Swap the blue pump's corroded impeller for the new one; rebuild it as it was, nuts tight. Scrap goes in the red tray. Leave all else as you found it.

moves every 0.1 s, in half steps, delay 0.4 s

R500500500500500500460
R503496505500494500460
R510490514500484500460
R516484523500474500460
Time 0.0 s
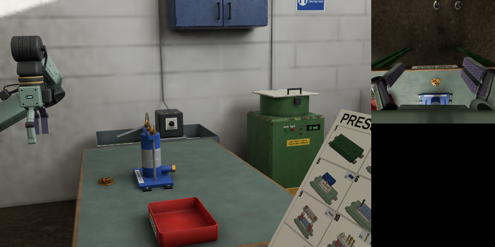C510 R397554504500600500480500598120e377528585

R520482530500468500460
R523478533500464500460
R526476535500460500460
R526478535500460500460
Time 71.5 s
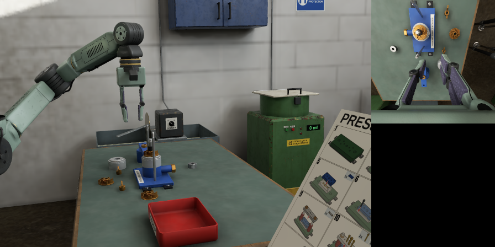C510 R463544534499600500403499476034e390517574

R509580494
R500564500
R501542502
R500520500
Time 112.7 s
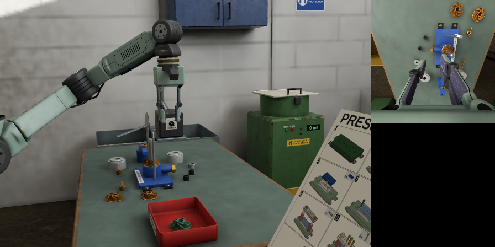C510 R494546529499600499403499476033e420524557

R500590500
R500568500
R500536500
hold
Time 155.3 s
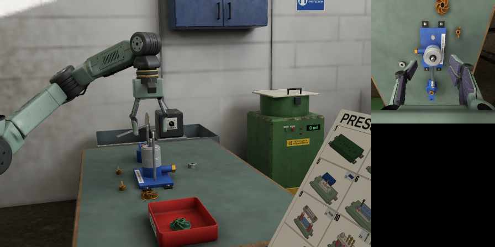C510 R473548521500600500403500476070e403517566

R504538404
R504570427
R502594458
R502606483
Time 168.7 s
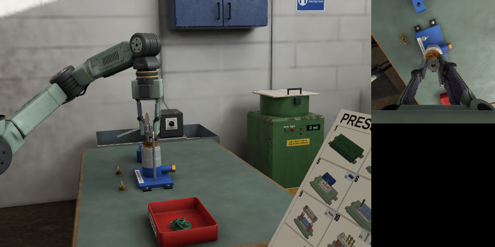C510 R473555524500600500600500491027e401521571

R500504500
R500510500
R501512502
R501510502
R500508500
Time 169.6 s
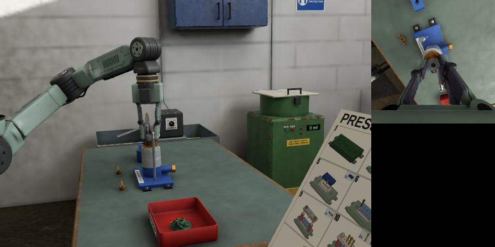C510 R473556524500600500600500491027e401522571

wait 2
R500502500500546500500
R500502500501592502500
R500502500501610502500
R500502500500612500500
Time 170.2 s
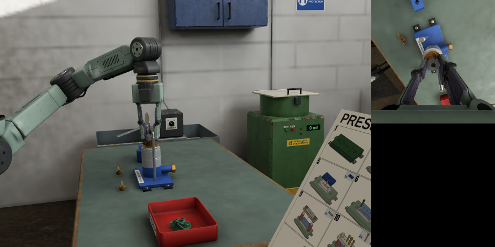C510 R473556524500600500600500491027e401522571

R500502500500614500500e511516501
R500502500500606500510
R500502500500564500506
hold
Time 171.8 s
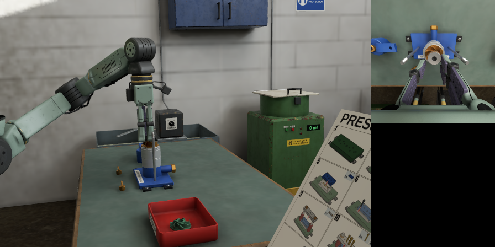C510 R469556523501600500523500403033e404530574

R460500506
R433500489
R448500483
R489500482
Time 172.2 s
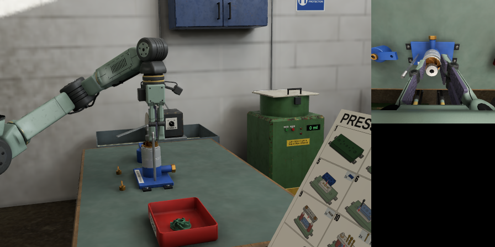C510 R478557525499600500524500403033e408530571

R538500494
R567502511
R550500518
R511500518
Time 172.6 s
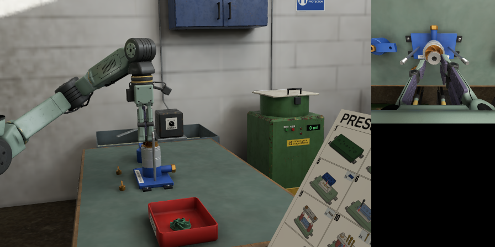C510 R469556523500600500524500403033e403530574

R462500506
R433500489
R450500482
R487500481
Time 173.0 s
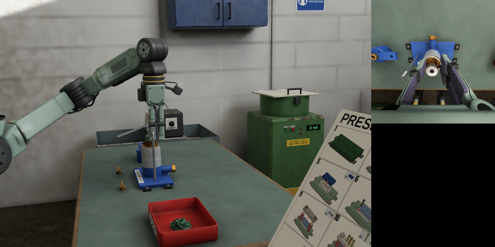C510 R478557525499600500524500403033e408530571

R538500494
R567502511
R550502518
R511502518
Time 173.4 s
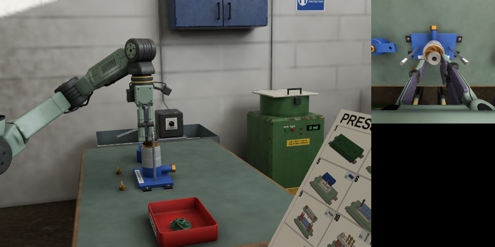C510 R469557523500600500524500403033e403529574

R460500506
R433498489
R450498482
R487500481
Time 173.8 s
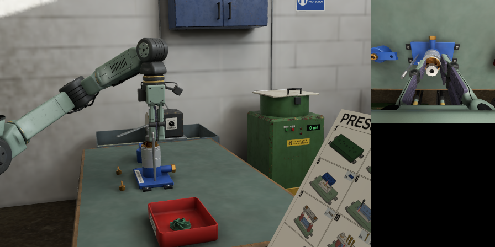C510 R478557525499600500524500403033e408529571

R538500494
R567502511
R553500519
R513500517
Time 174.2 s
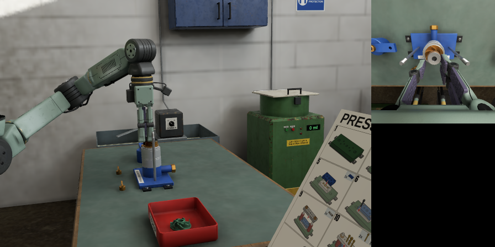C510 R469557523500600500524500403033e403529574

R460500506e475508523
R433500489
R450500482
R487500483
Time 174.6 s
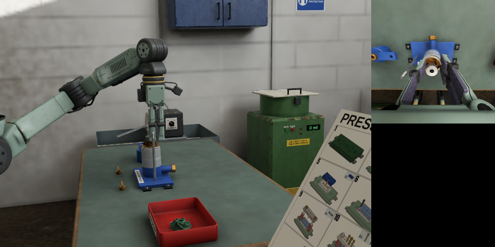C510 R478557525499600500524500403033e407529571

R538500494
R567502511
R551500520
R513502517
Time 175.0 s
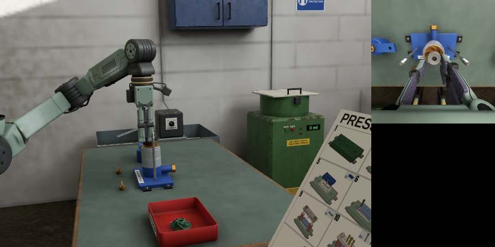C510 R469557523500600500524500403033e403530574

R462500504
R433500489
R448500483
R487500483
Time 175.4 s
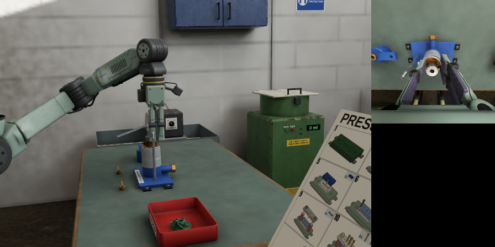C510 R478557525499600500524500403033e408530571

R538500494
R567500511
R550500518
R511500518
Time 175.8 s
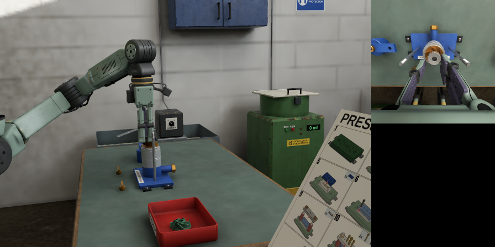C510 R469557523500600500524500403033e403529574

R460500506
R433500489
R450500482
R487500483
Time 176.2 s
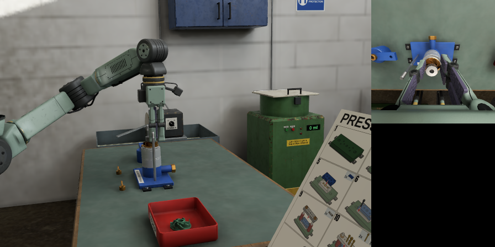C510 R478558525499600500524500403033e407529571

R538500494e532504481
R564500508
R531502508
R486502502
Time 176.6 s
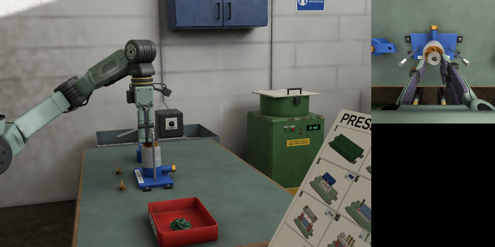C510 R469557523500600500524500403033e403529574

R475500500
hold
hold
R500500500
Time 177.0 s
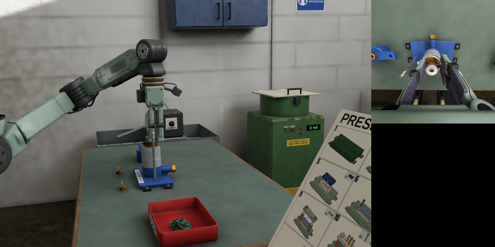C510 R476558524499600500524501403033e406530572

R501500502
R517500508
R524500512
R486500504
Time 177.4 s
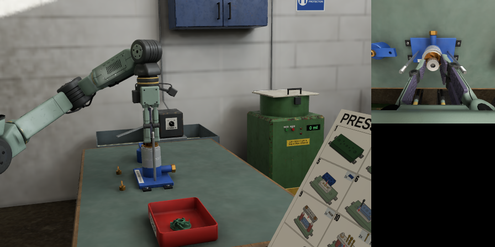C510 R473558524500600500524500403033e405530573

R444500490
R450498482
R485498483
R536500495
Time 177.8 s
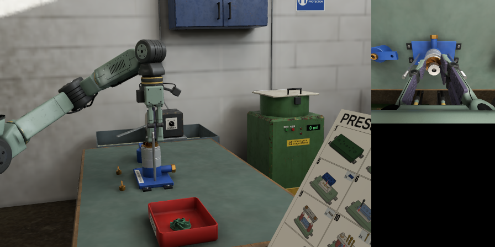C510 R475558525500600500523500403034e406530573

R567502511
R551502520
R513502519
R460500506
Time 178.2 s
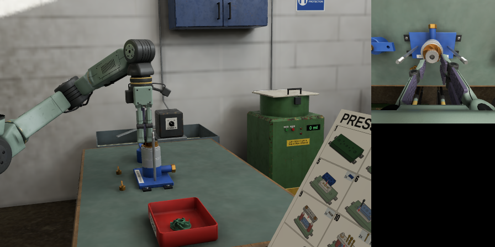C510 R472558523500600500524501403034e405529573

R431498489
R447498481
R485500481
R538500494
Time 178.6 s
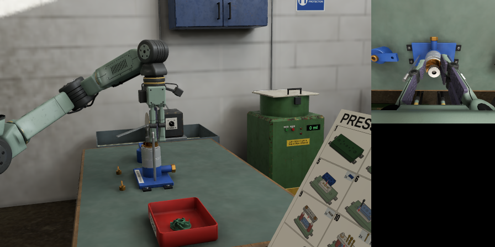C510 R475558525500600500523500403034e406530573

R565500510
R538500511
R490502503e490508511
R475500500e483508515
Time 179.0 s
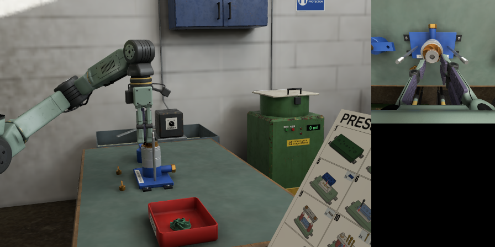C510 R471558523499600500524501403034e404529573

Re491504506
hold
R500500500500500500467
hold
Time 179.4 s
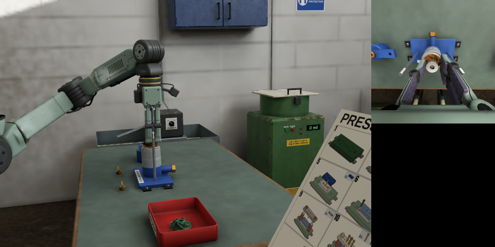C510 R473558524500600500524500403033e405530573

hold
hold
hold
hold
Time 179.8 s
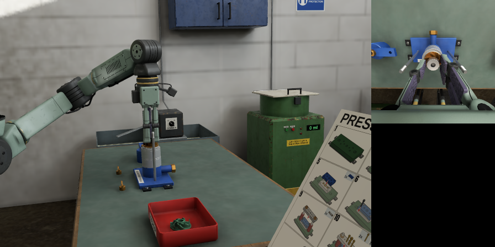C510 R473558524500600500524500403028e405530573

R500500500500506500500
R500500500500544500500e500498500
R500500500500588500500e500500500
R500500500500610500500e500498500
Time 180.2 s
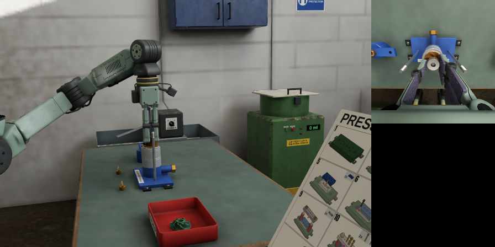C510 R473558524500600500523500403027e405530573

R498500499501616502500e499504502
R494500502501616502500e498500501
R498500501500606500500e498500501
R500500500501568502500
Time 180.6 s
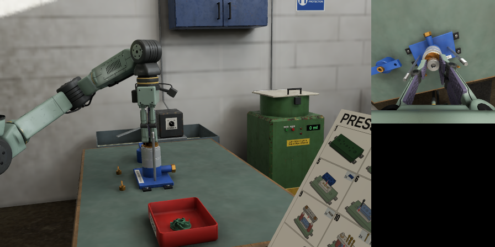C510 R474558524501600500473500404028e405529573

hold
R498500501500506500500
hold
hold
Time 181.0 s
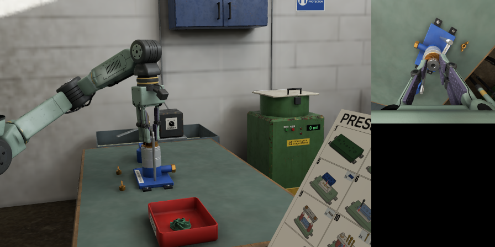C510 R473558524500600500417500444027e405530573

R500500500500546500500e499494498
R500500500500584500500e498496501
R498500501500564500500
R498500501500526500500
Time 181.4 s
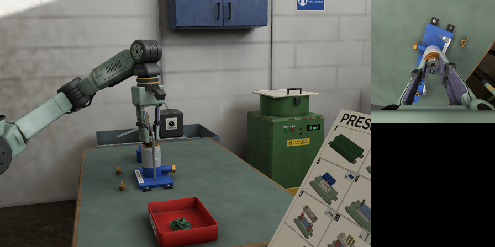C510 R473558524500600500416500445027e405530573

hold
hold
R499500498500500500515
hold
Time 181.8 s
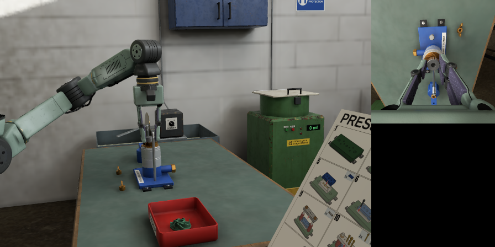C510 R473558524500600500402500482027e405530573

hold
hold
hold
hold
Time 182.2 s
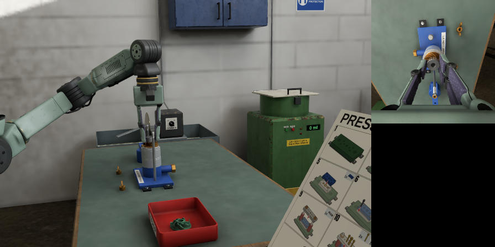C510 R473558524500600500401500483032e405530573

R501496502
R501474502
R497450505500500500532
R492438527
R487444555500498500500
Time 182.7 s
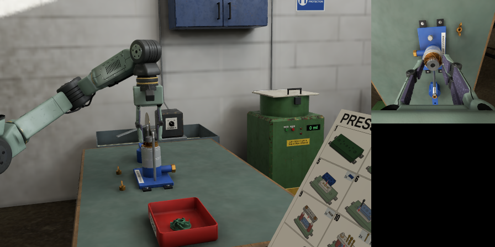C510 R473558524500600500401500483042e405530573

R484468581
R480488598500496500500e451498527
R479500601501496502500e445496527
R477500601501496502500e446498524
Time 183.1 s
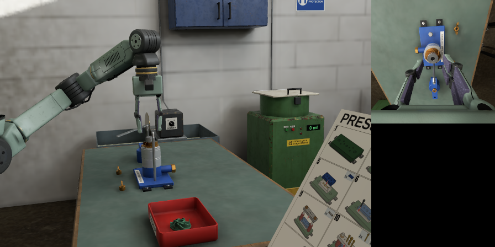C510 R472547528500600500401500483051e403525572

R479500601500496500500e452500523
R479506601502496499500e454504520
R480528590502496499500e460516523
R484552572e458516521
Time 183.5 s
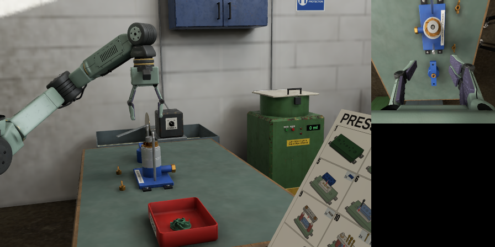C510 R468545548500600500402500480074e392525578

R491578546500498500500e460514521
R496588517e472524520
R499582504
R501560502
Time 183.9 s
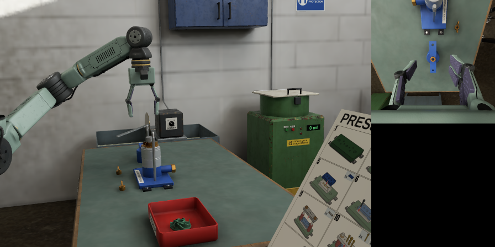C510 R464549569500600500403500477074e382527583

R500532500
hold
hold
hold
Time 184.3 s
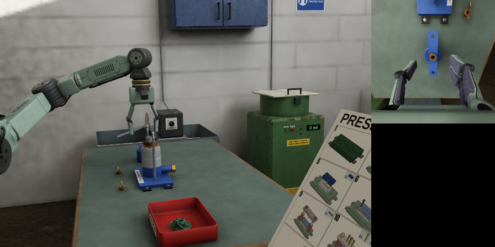C510 R463566573500600500403500477074e377533587

hold
R500520500
R500542500
R500558500501500502500
R500558500
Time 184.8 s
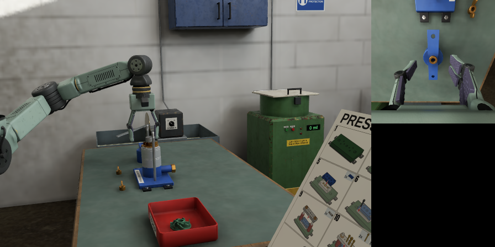C510 R463568573500600500403500477074e377534587

R500546500
R498532501
R498516501
hold
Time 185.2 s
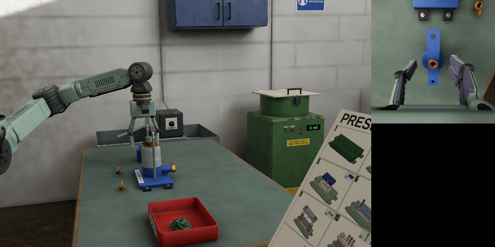C510 R463577573499600500403500477074e377539589

hold
R500500500500500500460
R500500500500500500460
R500500500500500500460
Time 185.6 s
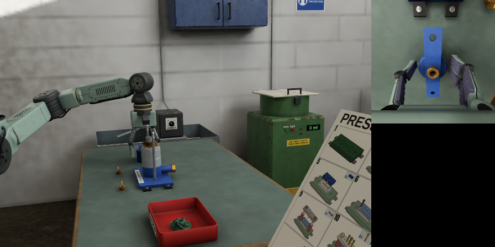C510 R463583573500600500403500477074e376541590

R500500500500500500460
R500500500500500500460
R500500500500500500460
R500500500500500500490
R500500500500500500490
